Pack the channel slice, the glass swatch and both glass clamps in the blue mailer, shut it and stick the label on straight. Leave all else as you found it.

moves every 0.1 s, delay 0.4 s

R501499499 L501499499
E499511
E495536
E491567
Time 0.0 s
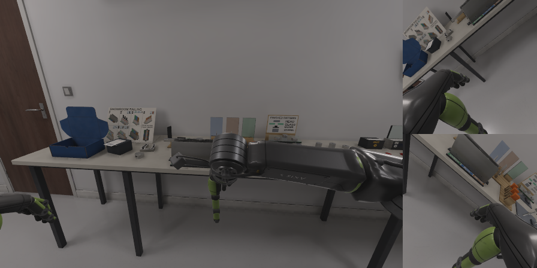C517 R504580344500600500505500600096t515488623i521606624m504606625r487607622l472604602e578538299 L403577309501600499494499400096t515512623i521394624m504394625r487393622l472396602e363578244 E504517

E488589
E488592
E491573
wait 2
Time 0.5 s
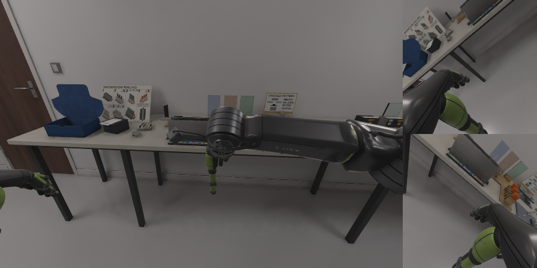C530 R501575345500600500502500600096t515488623i521606624m504606625r487607622l472604602e576533302 L401572307501600499497499400096t515512623i521394624m504394625r487393622l472396602e362573240 E502530

hold
hold
hold
hold
hold
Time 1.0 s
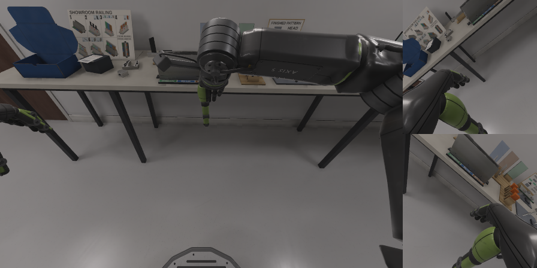C545 R497569347500600500499500600096t515488623i521606624m504606625r487607622l472604602e574527306 L398567306501600499500499400096t515512623i521394624m504394625r487393622l472396602e362568238 E500545

R501497500 L501497500
R501491500e499492500 L501490500e500492500
R501483500e499484500 L501482500e500484500
R501477499e499479500 L501477499e500479500
R501477499e499479500 L501477499e500479500
R501480499e499480500 L501480499e500481500
R501487500e500485501 L501487500e501488499
hold
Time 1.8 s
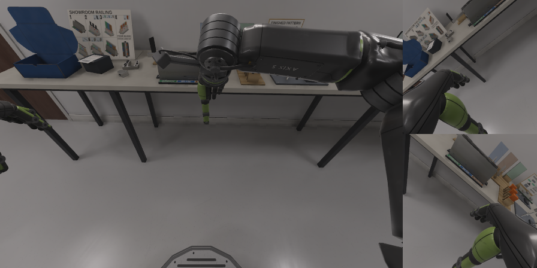C545 R497568347500600500499500600096t515488623i521606624m504606625r487607622l472604602e574526306 L398565306501600499500499400096t515512623i521394624m504394625r487393622l472396602e362565238 E500545

hold
L501499499
hold
hold
hold
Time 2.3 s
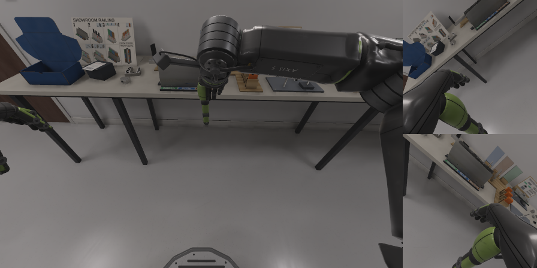C545 R497570347500600500499500600096t515488623i521606624m504606625r487607622l472604602e574528307 L398567306501600499500499400096t515512623i521394624m504394625r487393622l472396602e362568238 E500545

B502503500
B504507500
B507512500
B510516499
B512520499
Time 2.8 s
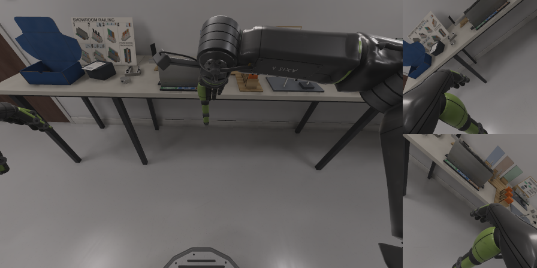C545 R497569347500600500499500600096t515488623i521606624m504606625r487607622l472604602e573527307 L398566306501600499500499400096t515512623i521394624m504394625r487393622l472396602e361567238 E500545

B514524499
B517527500
B519531499
B521535499
B524538499
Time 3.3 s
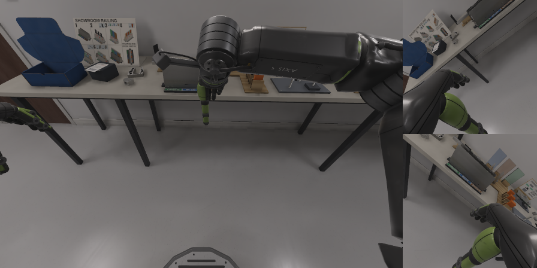C545 R497569347500600500499500600096t515488623i521606624m504606625r487607622l472604602e573527307 L398566306501600499500499400096t515512623i521394624m504394625r487393622l472396602e361568238 E500545

B526541499
B527544499
B528547499
B530550498
B532552498
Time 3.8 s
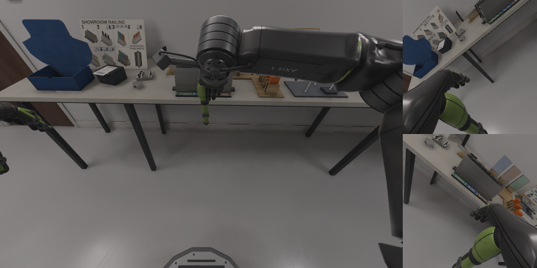C545 R497569347500600500499500600096t515488623i521606624m504606625r487607622l472604602e573527307 L398566306501600499500499400096t515512623i521394624m504394625r487393622l472396602e362568238 E500545

B534555498
B535556499
B536558499
B536560498
R501499499 B537561498
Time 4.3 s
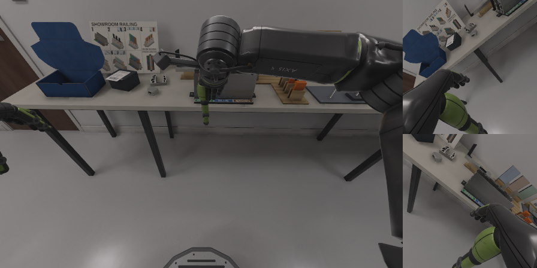C545 R497569347500600500499500600096t515488623i521606624m504606625r487607622l472604602e573527307 L398566306501600499500499400096t515512623i521394624m504394625r487393622l472396602e362568238 E500545

B538562498
B538562499
B538562498
B538563498
B538563498
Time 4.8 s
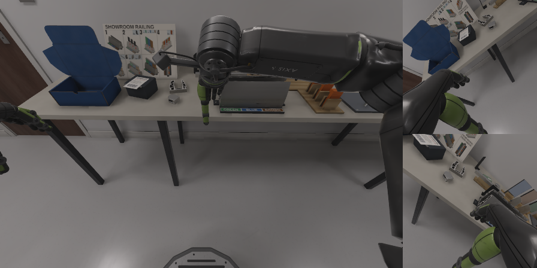C545 R497569347500600500499500600096t515488623i521606624m504606625r487607622l472604602e573527307 L398566306501600499500499400096t515512623i521394624m504394625r487393622l472396602e362568238 E500545

B538562499
B538561498
B537560498
B536558498
B535556499
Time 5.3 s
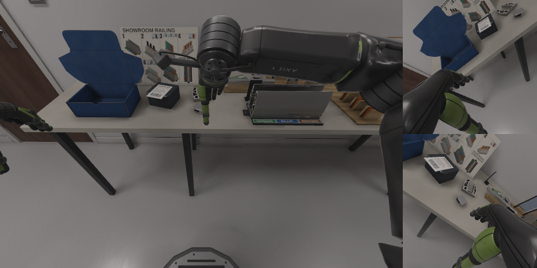C545 R497569347500600500499500600096t515488623i521606624m504606625r487607622l472604602e574527307 L398566306501600499500499400096t515512623i521394624m504394625r487393622l472396602e362567238 E500545

B533555499
B532553498
B531551498
B530549499
B528546499
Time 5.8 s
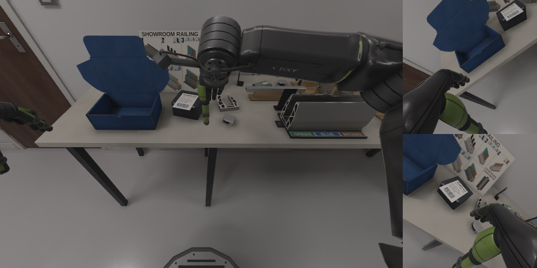C545 R497569347500600500499500600096t515488623i521606624m504606625r487607622l472604602e574527306 L398566306501600499500499400096t515512623i521394624m504394625r487393622l472396602e362567238 E500545

B526542499
B524539499
B522536499
B520533499
B518529499
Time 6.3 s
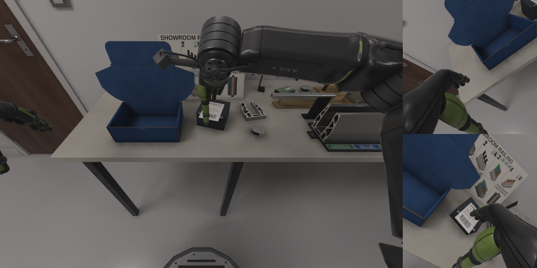C545 R497569347500600500499500600096t515488623i521606624m504606625r487607622l472604602e574527306 L399567306501600499500499400096t515512623i521394624m504394625r487393622l472396602e362567238 E500545

B515525499
B513521499
B511517500
B508513500
B505509500
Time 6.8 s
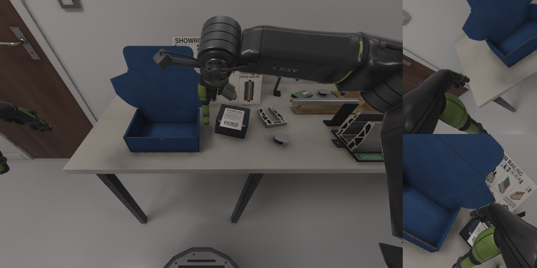C545 R497569347500600500499500600096t515488623i521606624m504606625r487607622l472604602e574527306 L399567306501600499500499400096t515512623i521394624m504394625r487393622l472396602e362567238 E500545

B503505500
hold
hold
R493499492494498508500t500504501i500496501m500495500r500495500l500497502
R482498483488495516500t500512501i500488501m500488500r500488500l500491505
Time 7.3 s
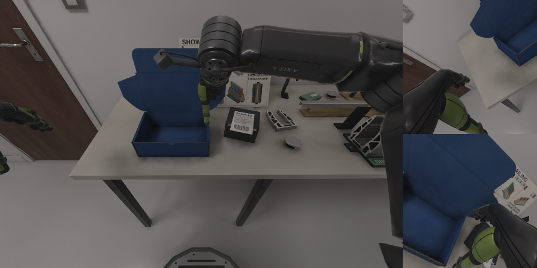C545 R497569347500600500499500600096t515488623i521606624m504606625r487607622l472604602e574527306 L399566306501600499500499400096t515512623i521394624m504394625r487393622l472396602e362567238 E500545

R472493474482493525500t500511501i500486501m500488500r500488500
R463485467477491533500t500513500i500488500m500488500r500488500l501491504
R461470464475490538500t500512500i500489500m500488500r500488500l501490503
R464456463474490541500t500512500i500489500m500488500r500488500l501490502
R472442467474491543500t500511500i500490500m500489500r500489500l500492501
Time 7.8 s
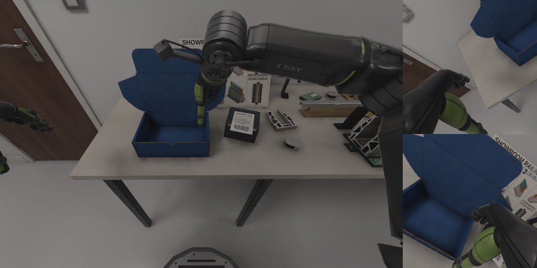C545 R489568339478596482491516598082t515498624i521594626m504596625r488596622l472597606e577533307 L398566306501600499500499400096t515512623i521394624m504394625r487393622l472396602e362567238 E500545

R480431471474492543500t500511500i500496500m500498500r500495500l500495500
R492423478475492543500t500502500i500497500m500496500r500497500l500496500
R504420485475493542500t500505499i500495499l500497500
R516420492476493540500t501518496i500487498m500492498
R526421498476493539500t500505500i500497500m500498500r500499500
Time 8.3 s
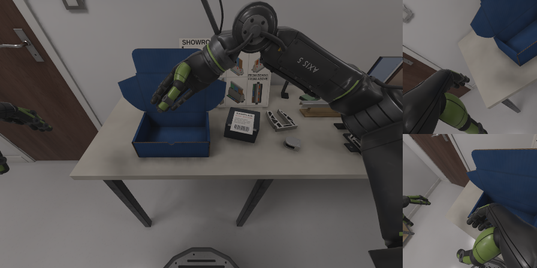C545 R469540319431538439451538579050t515515624i521579626m504580625r488580622l473584609e579551309 L398566306501600499500499400096t515512623i521394624m504394625r487393622l472396602e362567238 E500545

R536425504477492538500t500494501i500504501m500501500
R545430509477492537500
R553437514477491536500
R559444517478490535500t500498500
R564453521479489534500
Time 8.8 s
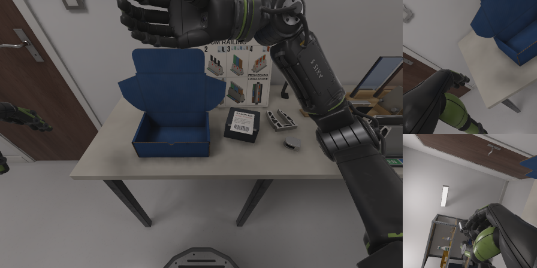C545 R479494316442457431419519556037t515523624i521574625m504577625r488579622l473581609e573568311 L398566306501600499500499400096t515512623i521394624m504394625r487393622l472396602e362567238 E500545

R569461525479487534500
R572471529479486534500
R574479532479484534500
R574490536480482534500e469505499
R573499539481480534500e475502499
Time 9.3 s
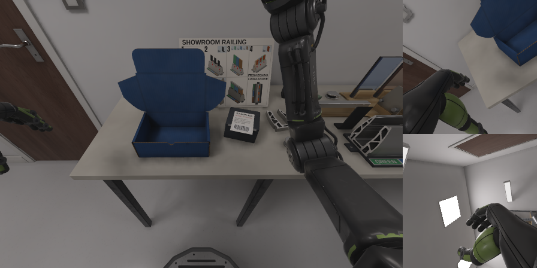C545 R514464328499411454409482538047t515516624i521577626m504578625r488578622l473581609e559579311 L398566306501600499500499400096t515512623i521394624m504394625r487393622l472396602e362567238 E500545

R570509543481478533500e475499499
R565518547481475532500e472496499
R554526553480471529500e471492499
R538529558479469522500
R506525555477476500500
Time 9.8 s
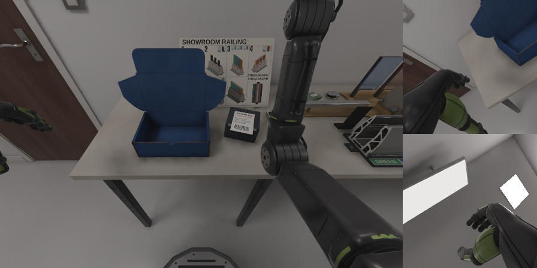C545 R556461351562422499424439523047t515516624i521577626m504578625r488578622l473581609e544581310 L398566306501600499500499400096t515512623i521394624m504394625r487393622l472396602e362567238 E500545

R477521550476484478500
R467526543476494464500
R466533535477502457500
R473542530477508454500e586472480
R484549528478511454500e570463478
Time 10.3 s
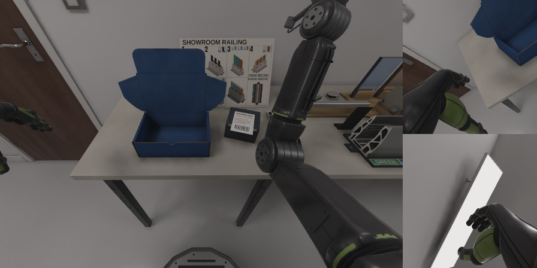C545 R566476383561444556424438520047t515516624i521577626m504578625r488578622l473581609e553581311 L398567306501600499500499400096t515512623i521394624m504394625r487393622l472396602e362568238 E500545

R500555526477513455500e552465479
R515559524476515458500
R529563520473515468500
R541565515469515480500
R545567508466513496500
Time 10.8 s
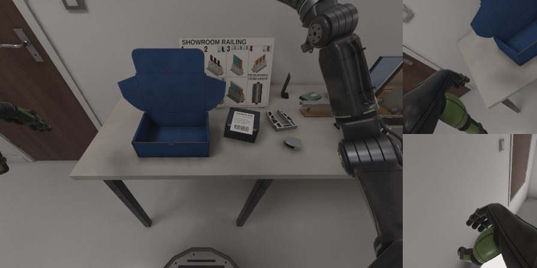C545 R553499400520439577413525543047t515516624i521577626m504578625r488578622l473581609e592568302 L398566306501600499500499400096t515512623i521394624m504394625r487393622l472396602e362568238 E500545

R543568501465513509500
R536570491463512517500
R528572483462511521500
R516569473461508524500
R505564466460505526500
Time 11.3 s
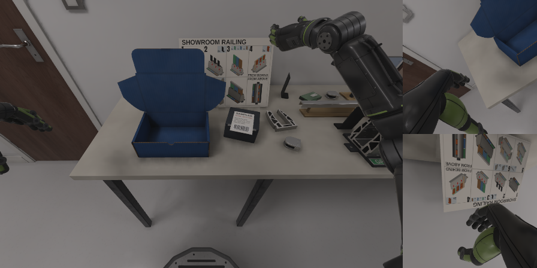C545 R574538408529487595434569529047t515516624i521577626m504578625r488578622l473581609e600561296 L398566306501600499500499400096t515512623i521394624m504394625r487393622l472396602e362568238 E500545

R495550464463502526500
R487536465468499525500
R484523470474498523500
R484513475479497521500e496501503
R486506480484497518500e498499502
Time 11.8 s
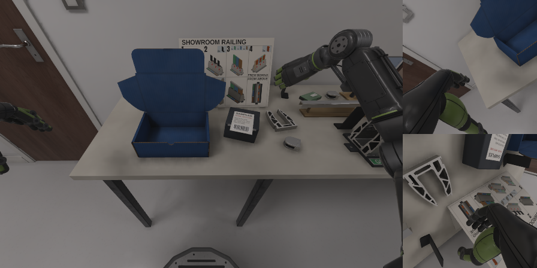C545 R580577392526565571410543494047t515516624i521577626m504578625r488578622l473581609e600564296 L398566306501600499500499400096t515512623i521394624m504394625r487393622l472396602e362568238 E500545

R490502485488497514500
R494501491494498508500
hold
hold
R500499499500500500500
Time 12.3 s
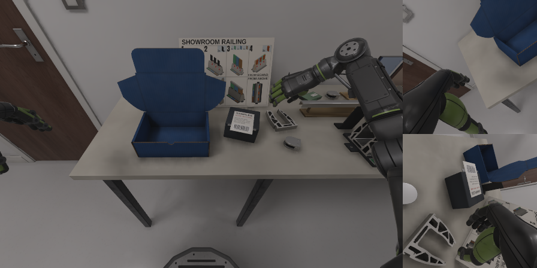C545 R571586378494591542402503480047t515516624i521577626m504578625r488578622l473581609e598565297 L398566306501600499500499400096t515512623i521394624m504394625r487393622l472396602e361567238 E500545

R500499499
hold
hold
R501498499
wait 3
R501513500500501500500
R503527501
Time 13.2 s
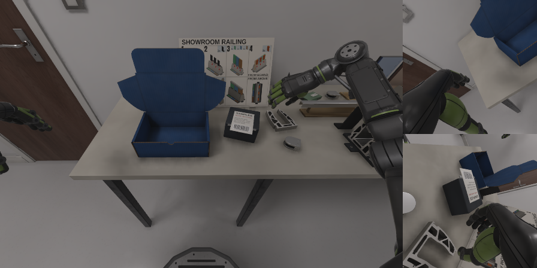C545 R571586377492591540402500479047t515516624i521577626m504578625r488578622l473581609e598566297 L398566306501600499500499400096t515512623i521394624m504394625r487393622l472396602e362567238 E500545

R503532501
R502530500
R501527499
R501523499
R501517499
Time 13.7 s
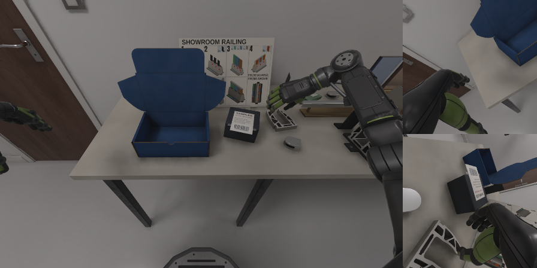C545 R571595378492591540402500480047t515516624i521577626m504578625r488578622l473581609e599570296 L398566306501600499500499400096t515512623i521394624m504394625r487393622l472396602e362567238 E500545

R500513500
R500507500
hold
hold
Rt500506500i500493500m500494500r500494500l500494500
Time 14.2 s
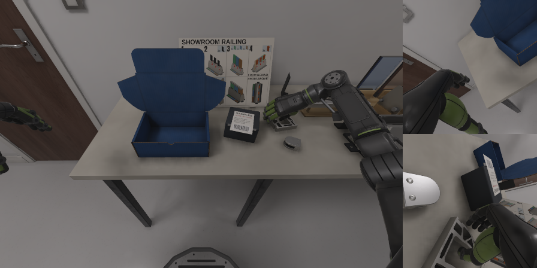C545 R572607378492591540402500480047t515516624i521577626m504578625r488578622l473581609e598576295 L398566306501600499500499400096t515512623i521394624m504394625r487393622l472396602e361567238 E500545

Rt500512500i500487500m500488500r500488500l500488500
Rt500512500i500487500m500488500r500488500l500488500
Rt500511500i500491500m500488500r500488500l500488500
Rt500498500i500498499m500495500r500494500l500495500
Rt500501499i500496499m500501500r500494500l500494500
Rt501517495i500489497m500497498l500496500
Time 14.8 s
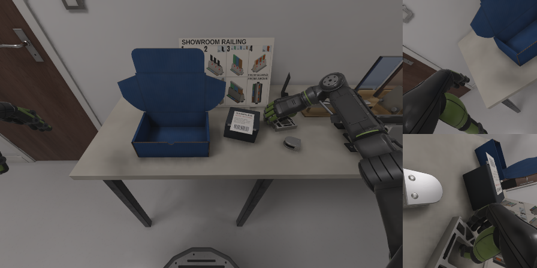C545 R572608378492591540402500480027t515525625i521567626m504568625r488568622l473570609e598576295 L398566306501600499500499400096t515512623i521394624m504394625r487393622l472396602e362567238 E500545

Rt503534488i499482494m500494497
R500496499t505543481i499476491m500489496
R500483498t505540482
R498467498t505540481i499474490m501488495r500498500l500499500
R491456493500502500500t505539482
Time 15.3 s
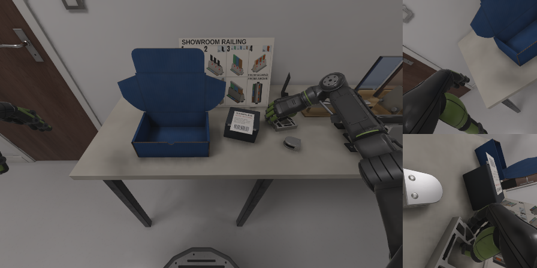C545 R572608378492591540402500480023t515527624i521565626m504565625r488560622l472561609e598576295 L398566306501600499500499400096t515512623i521394624m504394625r487393622l472396602e362567238 E500545

R482454486500503500500m501487495r501493497e509487496
R472462479
R465473474500502500500t505537483i495476490m500488495
R460482471500503500500t503536484i495476491m500489496r500495498
R458486470t503534485i496477491m500490496
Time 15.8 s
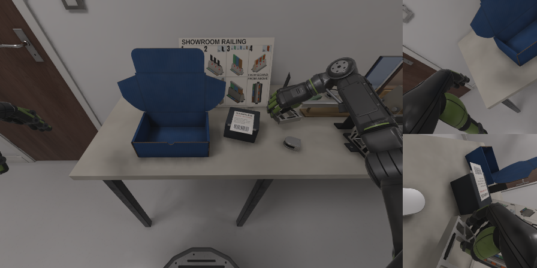C545 R567592375493591540402500483022t515528624i525565626m505565625r487560622l472560609e601571294 L398566306501600499500499400096t515512623i521394624m504394625r487393622l472396602e362568238 E500545

R457487469500502501500r500497499
R457488469500502501500t502534486
R457490470500502500500
R456491472500502500500e494498507
R455494474500502501500t501533486e489497511
